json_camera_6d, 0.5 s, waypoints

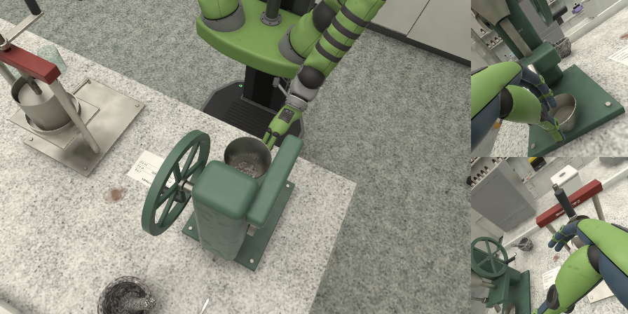R -325 -435 803, 62 76 20, -75 65 -14, 118, tips 15 -28 141, 23 110 144, 6 110 144. L 99 -20 1015, -23 70 68, 46 -54 71, 40, tips 15 -13 146, 23 -68 144, 6 -68 144. Camera 989, 5 -46 -89
{"right": {"position": [-0.325, -0.435, 0.803], "rotation": [0.236, 0.057, -0.970, -0.747, 0.650, -0.143], "gripper": 0.118, "thumb": [0.015, -0.028, 0.141], "index": [0.023, 0.110, 0.144], "middle": [0.006, 0.110, 0.144]}, "left": {"position": [0.099, -0.020, 1.015], "rotation": [-0.859, -0.471, 0.198, 0.458, -0.537, 0.708], "gripper": 0.040, "thumb": [0.015, -0.013, 0.146], "index": [0.023, -0.068, 0.144], "middle": [0.006, -0.068, 0.144]}}

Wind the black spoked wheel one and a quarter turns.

{"right": {"position": [-0.325, -0.434, 0.803], "rotation": [0.236, 0.057, -0.970, -0.747, 0.649, -0.144], "gripper": 0.118, "thumb": [0.015, -0.028, 0.141], "index": [0.023, 0.110, 0.144], "middle": [0.006, 0.110, 0.144]}, "left": {"position": [0.105, -0.018, 1.016], "rotation": [-0.858, -0.474, 0.198, 0.462, -0.545, 0.700], "gripper": 0.040, "thumb": [0.015, -0.013, 0.146], "index": [0.023, -0.068, 0.144], "middle": [0.006, -0.068, 0.144]}}
